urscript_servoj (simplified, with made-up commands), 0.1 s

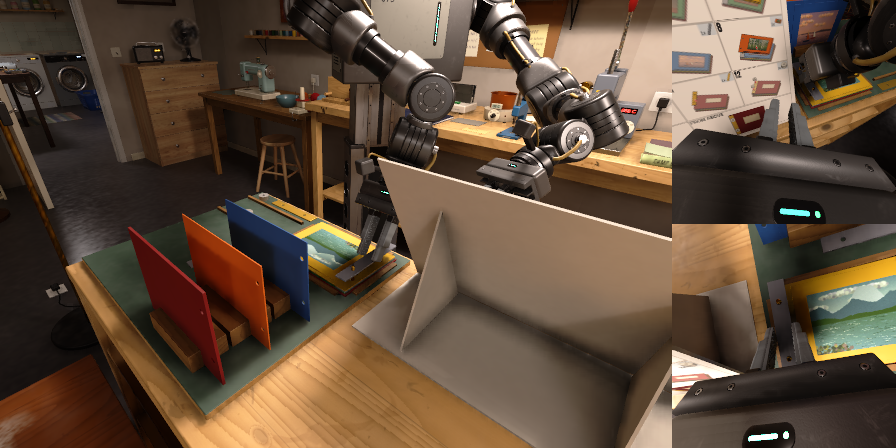R joints 89 7 -125 73 -72 -19 35, 637 -228 58, 34 -42 -84, -81 -59 -3, 23. L joints 56 5 -41 53 -60 -4 -162, 665 -67 135, 20 -86 -48, -98 -14 -15, 15. Torso joints 830. Base. Camera 1156 -391 413, -86 17 -48, 19 98 0
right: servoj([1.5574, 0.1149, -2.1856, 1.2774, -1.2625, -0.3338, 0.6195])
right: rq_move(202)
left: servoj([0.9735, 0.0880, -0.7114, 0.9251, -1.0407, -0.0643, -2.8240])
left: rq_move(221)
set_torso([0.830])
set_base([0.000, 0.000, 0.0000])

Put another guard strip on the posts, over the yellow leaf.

right: servoj([1.5506, 0.1110, -2.1871, 1.2687, -1.2580, -0.3367, 0.6180])
right: rq_move(231)
set_base([0.000, 0.000, -0.0003])
